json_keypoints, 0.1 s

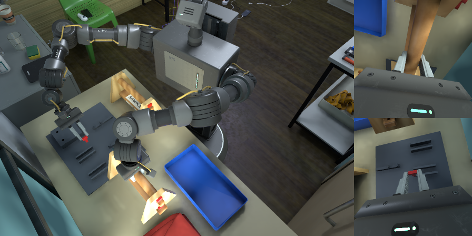R 607 -213 909, 9 66 -74, 99 -14 0, 22. L 614 132 976, 0 1 -100, 98 -20 0, 32. Base. Camera 810 467 1880, -45 -34 -83, -60 80 0
{"right": {"points": [596.3, -292.8, 998.9, 585.7, -210.6, 909.6, 627.8, -216.3, 909.4]}, "left": {"points": [614.7, 131.3, 1096.3, 640.0, 127.0, 976.2, 588.7, 137.4, 976.4]}, "base": [0.0, 0.0, 0.000]}

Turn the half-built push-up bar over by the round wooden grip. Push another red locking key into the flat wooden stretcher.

{"right": {"points": [580.5, -235.4, 998.1, 582.4, -154.7, 908.8, 602.1, -157.7, 908.7]}, "left": {"points": [613.9, 131.5, 1082.5, 634.5, 128.0, 962.4, 592.5, 136.3, 962.6]}}
